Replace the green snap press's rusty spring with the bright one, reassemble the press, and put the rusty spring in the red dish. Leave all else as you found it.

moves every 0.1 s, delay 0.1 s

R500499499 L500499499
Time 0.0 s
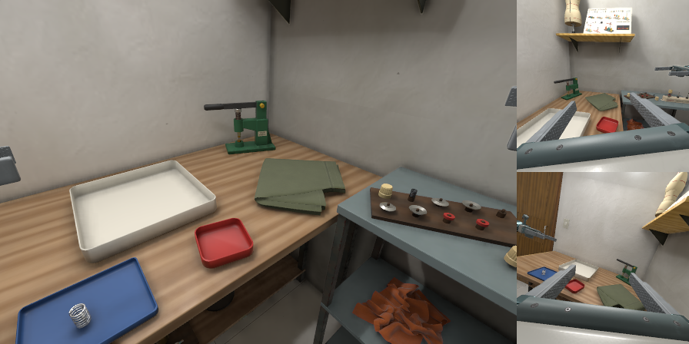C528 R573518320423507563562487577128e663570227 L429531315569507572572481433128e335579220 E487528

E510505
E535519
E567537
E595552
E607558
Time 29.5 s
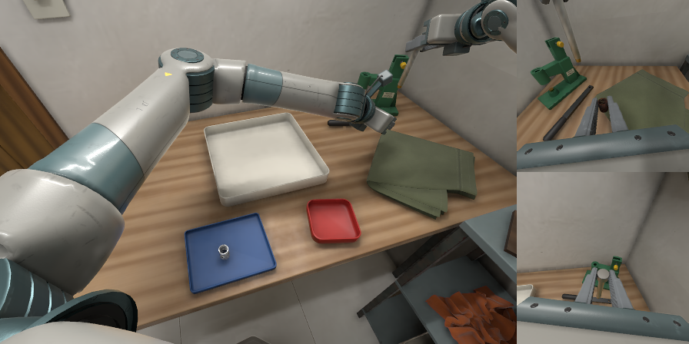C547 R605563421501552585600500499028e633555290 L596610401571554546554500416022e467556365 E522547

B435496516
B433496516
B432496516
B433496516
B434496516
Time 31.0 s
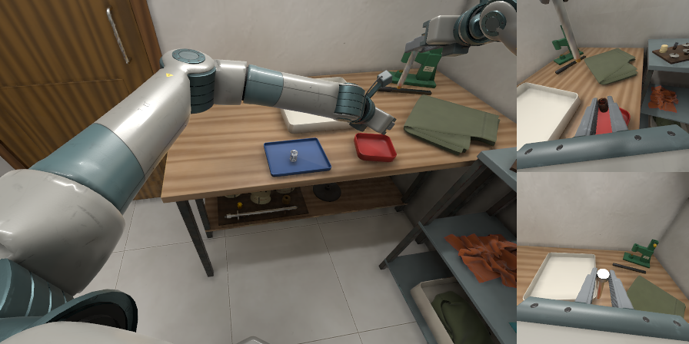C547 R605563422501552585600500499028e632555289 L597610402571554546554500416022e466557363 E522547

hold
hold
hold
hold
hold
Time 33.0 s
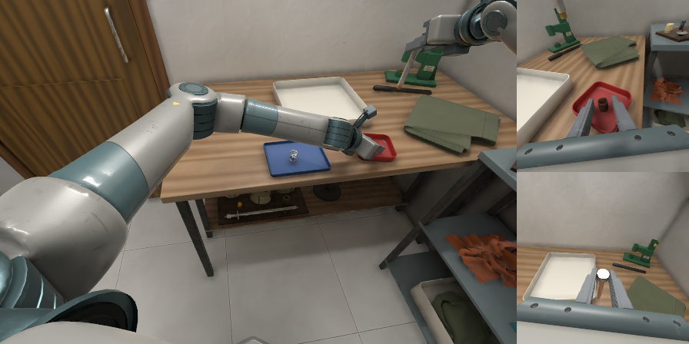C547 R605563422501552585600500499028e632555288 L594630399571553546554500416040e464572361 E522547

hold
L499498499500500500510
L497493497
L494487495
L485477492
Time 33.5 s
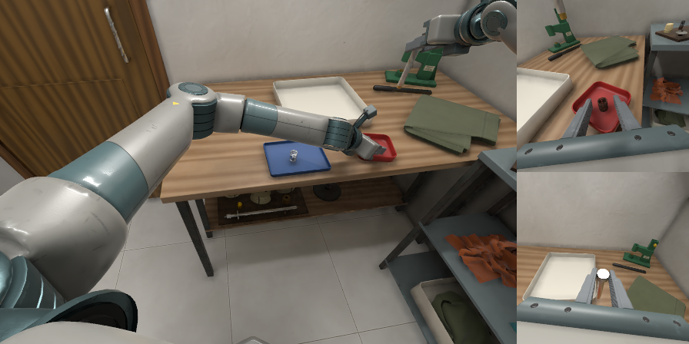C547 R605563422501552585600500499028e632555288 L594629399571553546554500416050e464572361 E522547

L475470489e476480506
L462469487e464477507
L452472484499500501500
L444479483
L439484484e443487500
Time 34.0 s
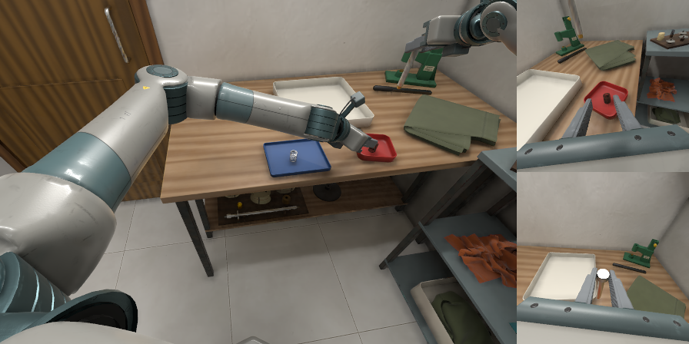C547 R605563422501552585600500499028e632555288 L579617393571554546555500416050e451565363 E522547

L437490484499501501500
L436494484
L436496484499500501500e438496489
L435499485e440494486
L435502486499500501500
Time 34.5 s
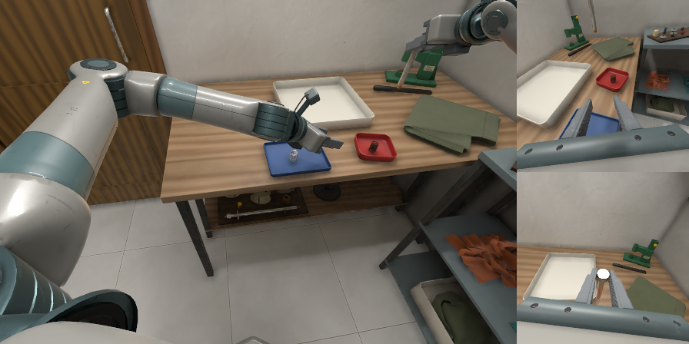C547 R605563422501552585600500499028e632555288 L551613387570555546555500416050e423561361 E522547

L436506486
L439510488
L444515490499500501500e450503475
L458518494
L473517497500500501500
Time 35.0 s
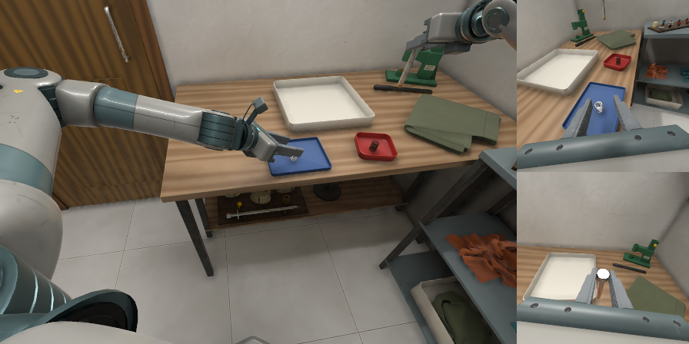C547 R605563422501552585600500499028e632555288 L524617382570556545555500416050e396561351 E522547

L487513499
hold
L499501499
hold
hold
hold
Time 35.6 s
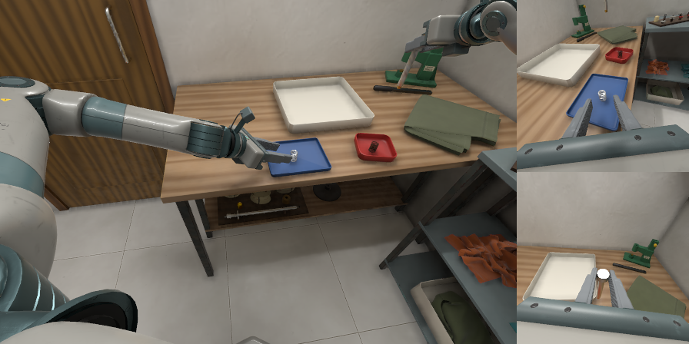C547 R605563422501552585600500499028e632555288 L518622381569557545555500416050e389563347 E522547

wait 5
L501498499
hold
L501499499
hold
hold
L504501501
L509505505
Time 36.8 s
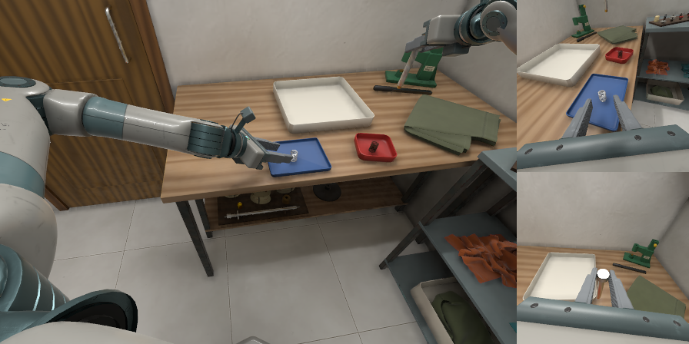C547 R605563422501552585600500499028e632555288 L519622382569557545555500416050e390563347 E522547

L517510510500501501500
L522514514
L523515515
L520514513
L514509508
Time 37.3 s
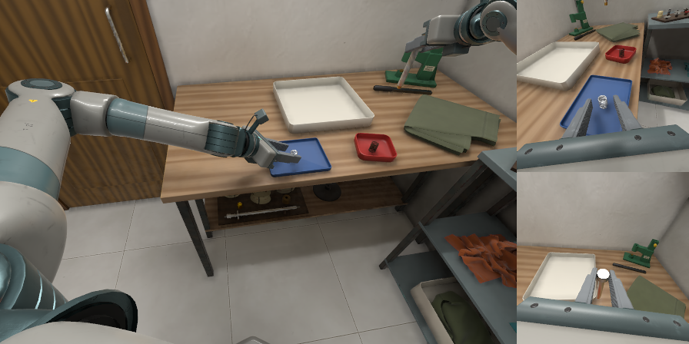C547 R605563422501552585600500499028e632555288 L527628387569557544554500416050e397566351 E522547

L508504504e509510503
L504501501e504508501
Le501506500
hold
hold
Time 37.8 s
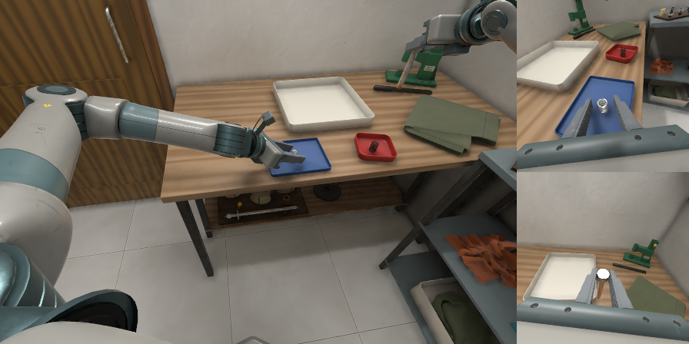C547 R605563422501552585600500499028e632555288 L530630389569557544554500416050e401569353 E522547

hold
L500499499500500500460
L500499499500500500460
L500499499500500500460
L500499499500500500477
L500498499
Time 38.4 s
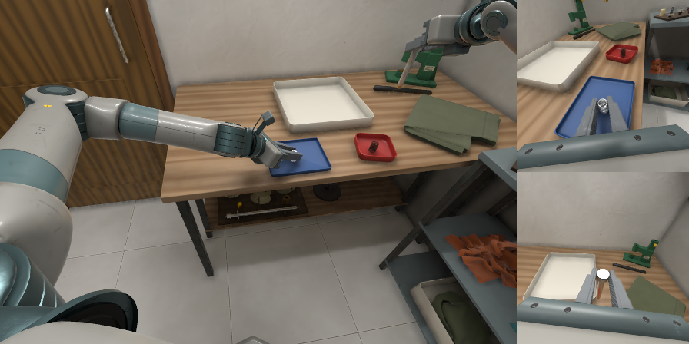C547 R605563422501552585600500499028e632555288 L530630389569557544554500416022e401570353 E522547

L500493499
L502486501
L506473506
L512463512500501500500e513471509
L521456521500502500500
L528455528500502500500
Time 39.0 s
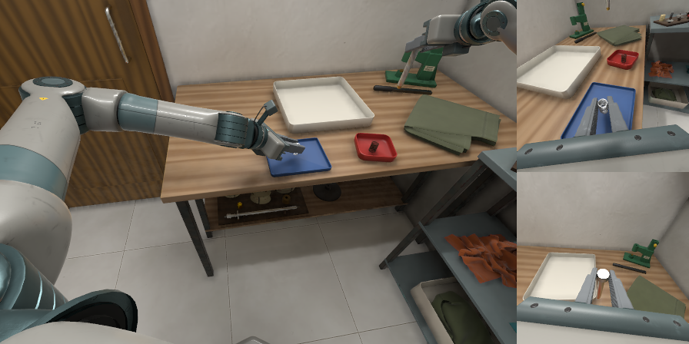C547 R605563422501552585600500499028e632555288 L532622392569557544554500416022e403564354 E522547

Re498501502 L533458534500502500500e535463514
L535461537501502500500e539464513
L537463539501502500500e545465512
L538465540e549465510
L538467541500502500500e552468508
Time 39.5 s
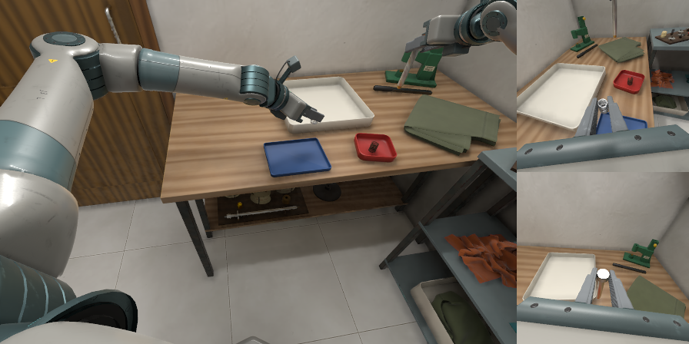C547 R605563422501552585600500499028e632555288 L547604407571557541550500414022e418547360 E522547

L538468541e554473506
L538469542501502500500
L539469543
L540471543501501500500
L539473542501501499500
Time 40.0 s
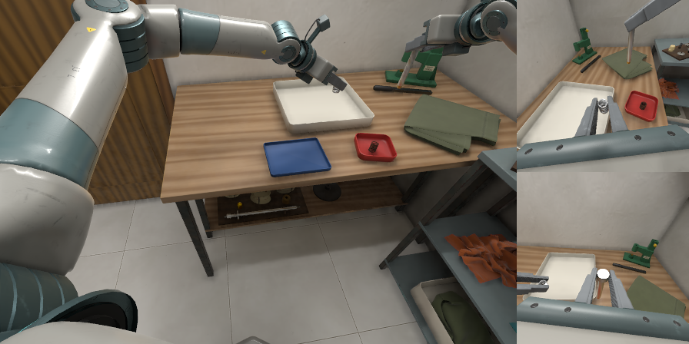C547 R605563422501552585600500499028e632555288 L564590427572558539547500412022e440536362 E522547

L535477537500501499500
L531480533500501499500
L524485526
L517490518501501500500
L509495509
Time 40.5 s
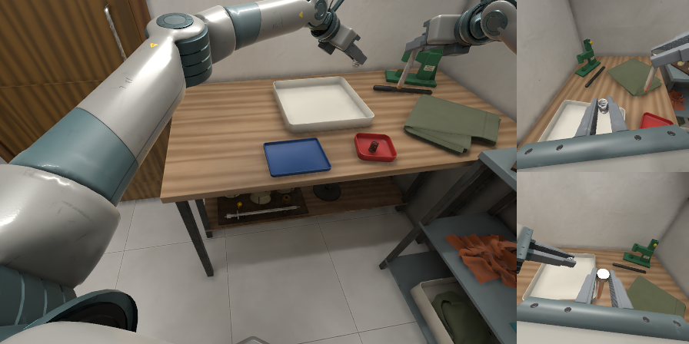C547 R605563422501552585600500499028e632555288 L580579444573557537545500411022e468543361 E522547

hold
hold
L498499498
hold
hold
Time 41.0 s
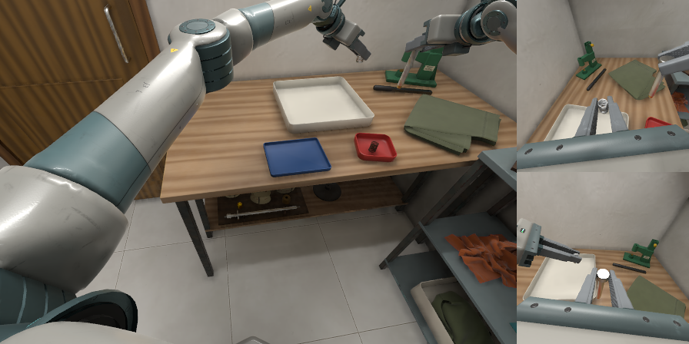C547 R605563422501552585600500499028e632555288 L583578447573557537545500411022e475544359 E522547

B502500500
B505500499
B511501497
B516501496
B522501495
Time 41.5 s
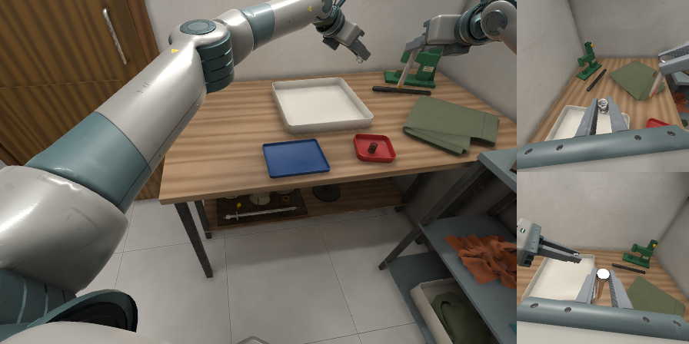C547 R605563422501552585600500499028e632555289 L583577448573557537545501411022e475544360 E522547

B526501495
B531502493
B535502492
B538502491
B541502491
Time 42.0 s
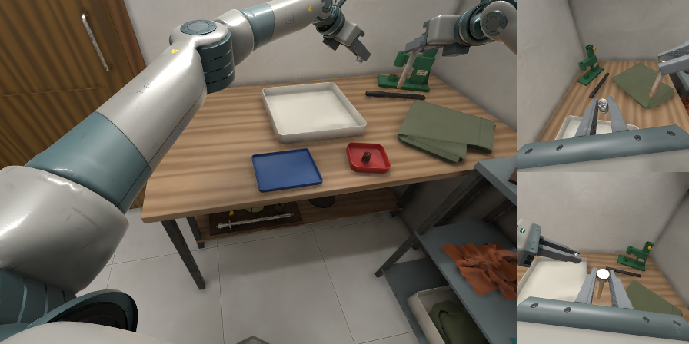C547 R605563422501552585600500499028e632555288 L583578448573557537545500411022e476544360 E522547

B544502490
B547502489
B549502489
B550502489
B550502488
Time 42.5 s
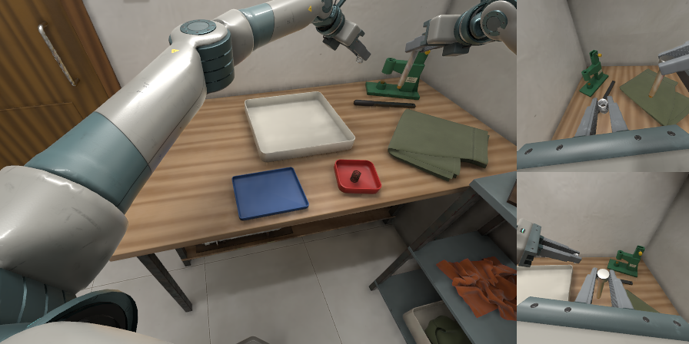C547 R605563422501552585600500499028e632555288 L583578448573557537545500411022e475544360 E522547

B550503488
B550503489
B549502489
B547502489
B544502490
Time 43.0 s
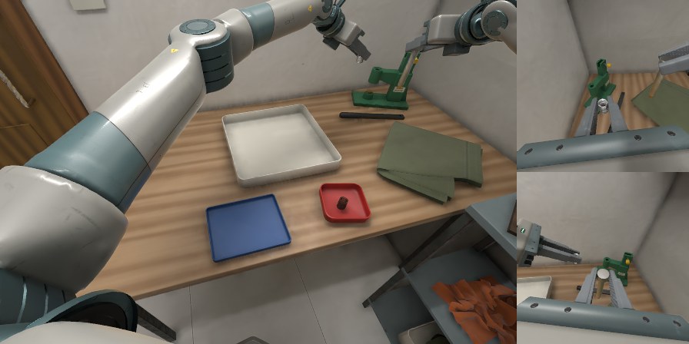C547 R605563422501552585600500499028e632555288 L583578447573557537545500411022e475544359 E522547

B541502490
B538502491
B535502492
B531502493
B527501494
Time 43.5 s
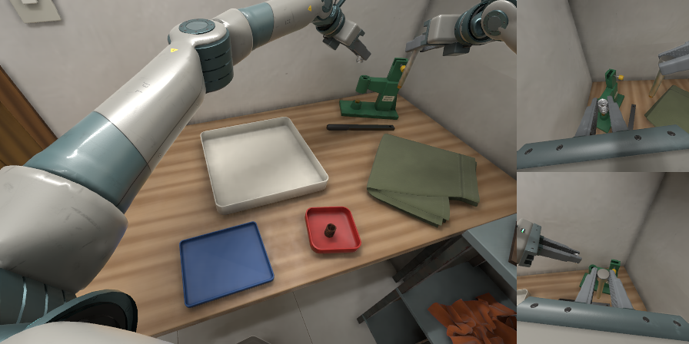C547 R605563421501552585600500499028e632555288 L583578447573557537545500411022e475544359 E522547

B522501495
B516501496
B511501497
hold
hold
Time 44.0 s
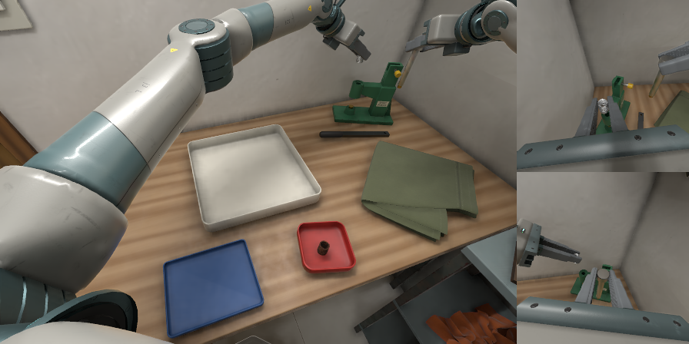C547 R605563421501552585600500499028e632555287 L583578447573557537545500411022e474544359 E522547

hold
hold
hold
hold
hold
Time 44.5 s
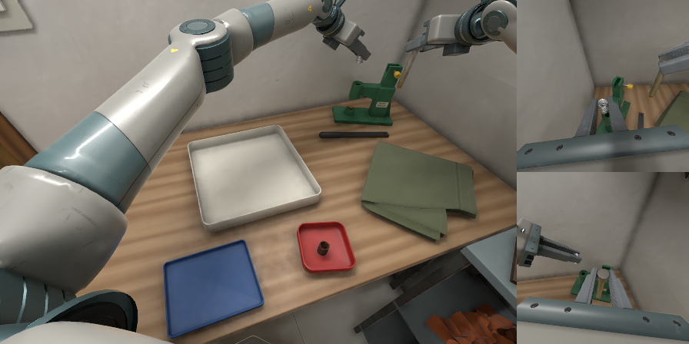C547 R605563422501552585600500499028e632555288 L583578447573557537545500411022e475544360 E522547

hold
hold
hold
hold
L500504498
L503511498
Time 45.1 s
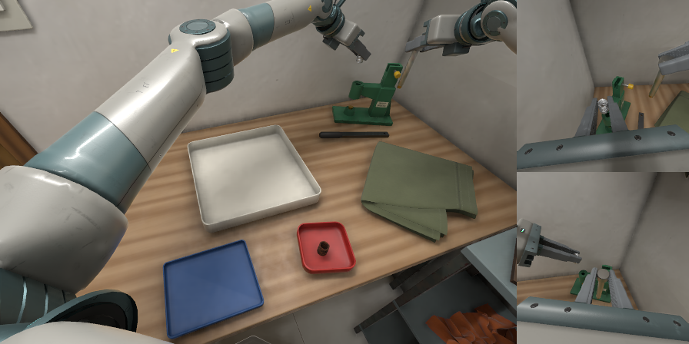C547 R605563422501552585600500499028e632555288 L583578447573557537545500411022e475544359 E522547

L507522499
L510530500
L510532500
L509528499
L504518498
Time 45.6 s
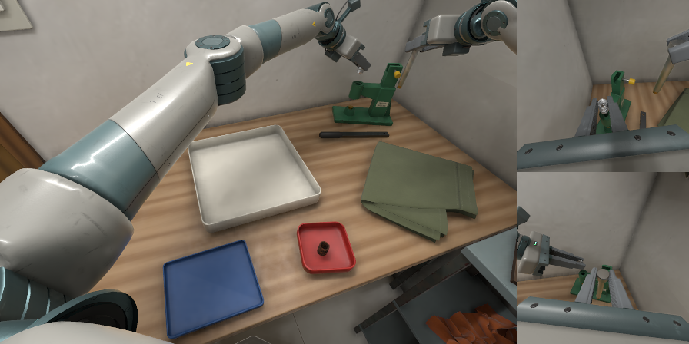C547 R605563422501552585600500499028e632555288 L587588448573557536544500410022e481551358 E522547

L501508498
hold
hold
hold
hold
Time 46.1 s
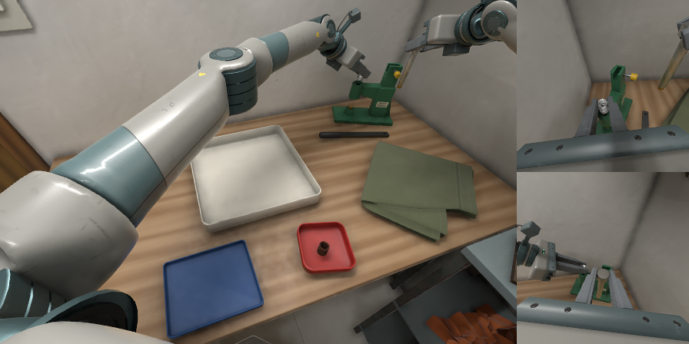C547 R605563422501552585600500499028e632555288 L589593449573557537545500410022e486554356 E522547

L497498496500500499500
hold
L497499497
hold
hold
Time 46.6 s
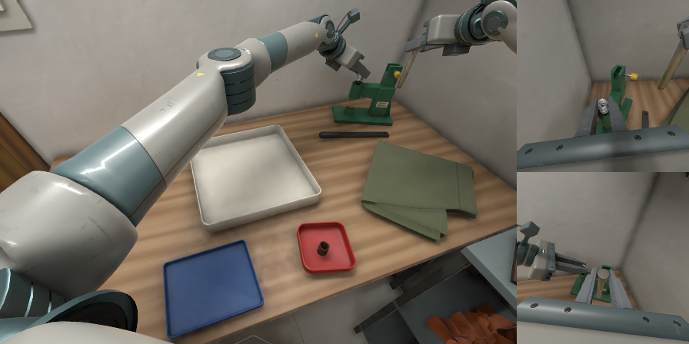C547 R605563422501552585600500499028e632555288 L588593449574557537545500410022e485554356 E522547

L498498496
hold
hold
L497500497
L497502496
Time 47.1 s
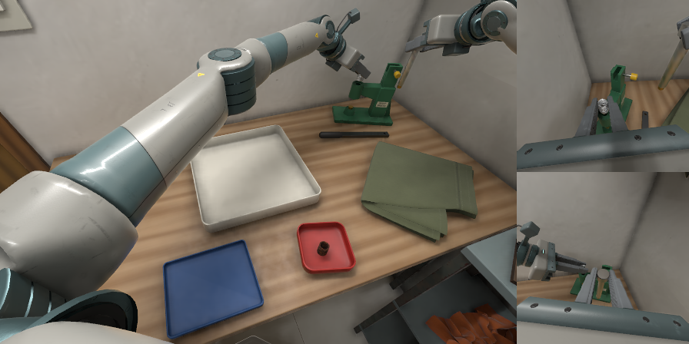C547 R605563422501552585600500499028e632555288 L589593449574557537545500410022e485554356 E522547

L497505496
L497506496
L497505496
L498504496
hold
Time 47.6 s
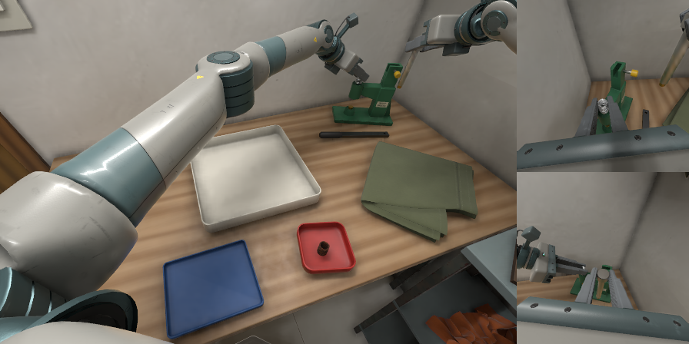C547 R605563422501552585600500499028e632555288 L588596449574557537545500410022e484556357 E522547

L498500496500500500522
hold
hold
hold
L497497497
L494495496
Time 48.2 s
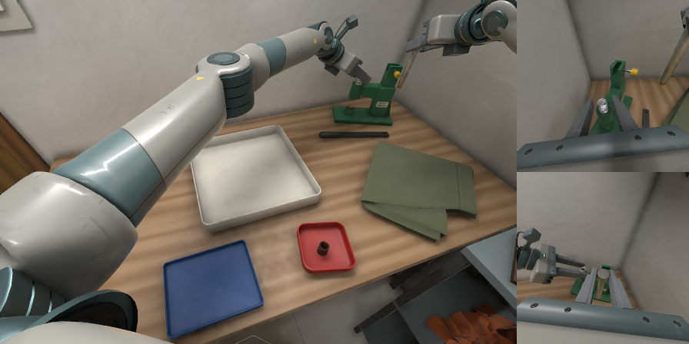C547 R605563422501552585600500499028e632555288 L588597448574557537545500410044e484556357 E522547

L490492492500500500506
L481489486500502500500
R498498499 L474489478500504500500
R494497504 L470498467500508501500
R490495511 L470511458500512501500
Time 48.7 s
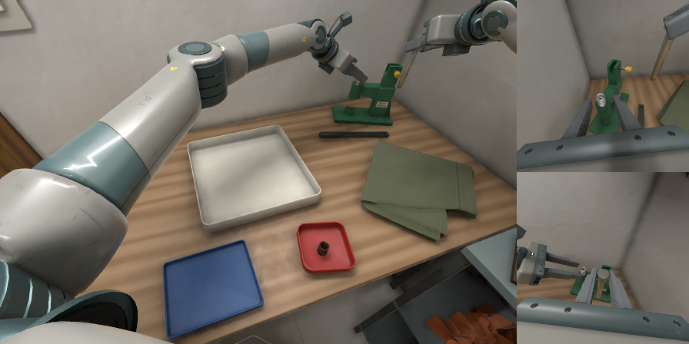C547 R605563422501552585600500499028e632555288 L582594444575557535542500409050e471553361 E522547

R483494522 L473527453500515501500
R477492532 L476538453499516501500
R472493540 L480546456499517501500
R471494542 L483549460499517501500
R471498541500501500500 L488549467499516501500
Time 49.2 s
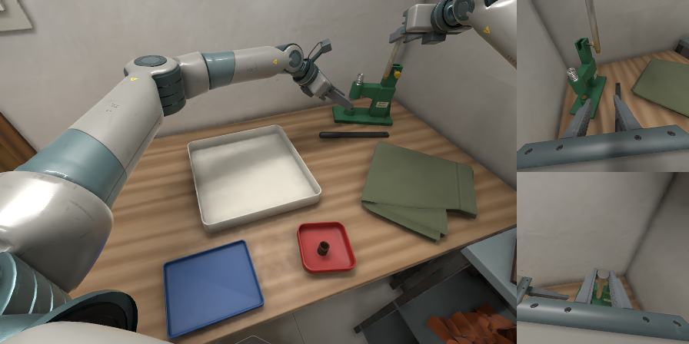C547 R596561435500552585600500500028e621552298 L571609424579559517521501402050e449560364 E522547

R473501537 L494544475499513501500
R479505528 L499532484500509500500
R487506518 L501519490500506500500
R494504508 L501508495
hold
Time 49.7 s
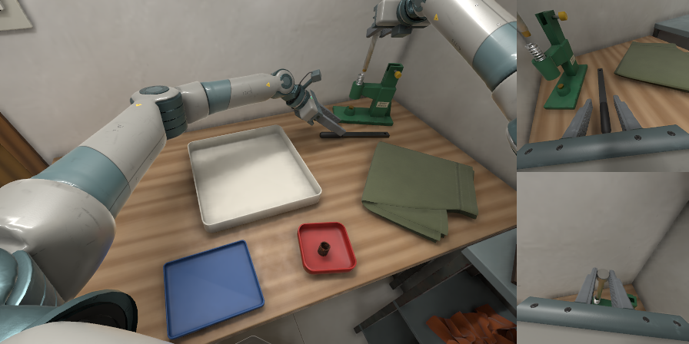C547 R587563450501553585600500499028e600548309 L569625415581559503504500400050e447574361 E522547

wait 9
R500498497
hold
hold
R501500497 L505501499
R501502496 L510505499
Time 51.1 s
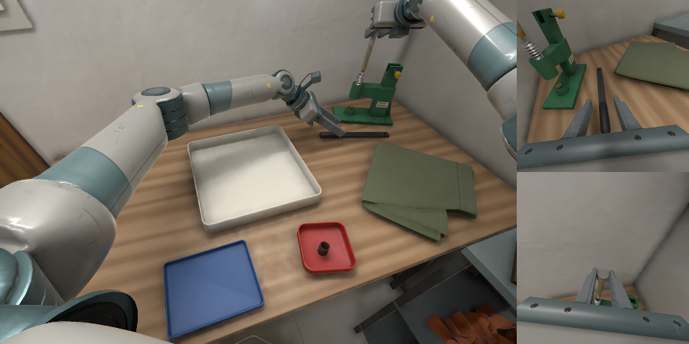C547 R586564450501553585600500499028e598548310 L569626416581559503504500400050e447575362 E522547

R500507496500500501500 L518510500
R500513497 L523514501500499500500
R500519497 L523514501
R500523497 L518512500
R500527497 L510506500
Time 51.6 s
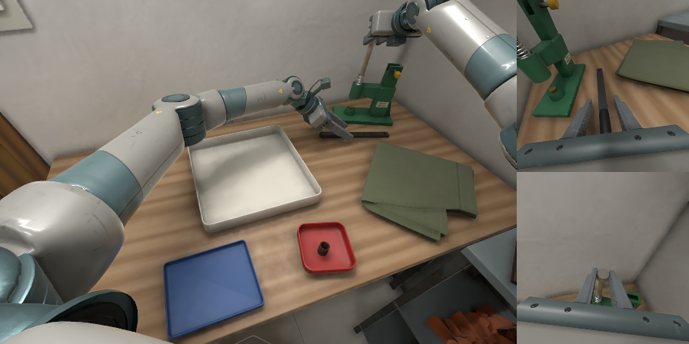C547 R587570450501553585600501498028e599551310 L578631417581559503504500400050e457578360 E522547

R499530497 L505502499501500500460
R499536498 L502499499500500500460
R499539498 L501499498500500500460
R500538498 L500499498500499500480
R500531497
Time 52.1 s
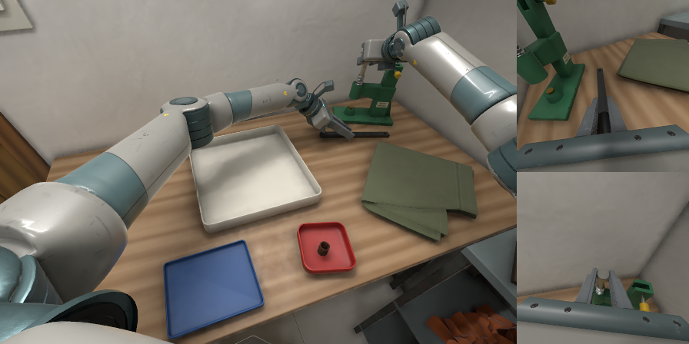C547 R586586450501553585600501498028e601560309 L580633417581559503504500400020e461580359 E522547

R500520497
R500511497 L500498498
L499494498
R500501497500500500520 L498487499502501500500
L495474499506501500500
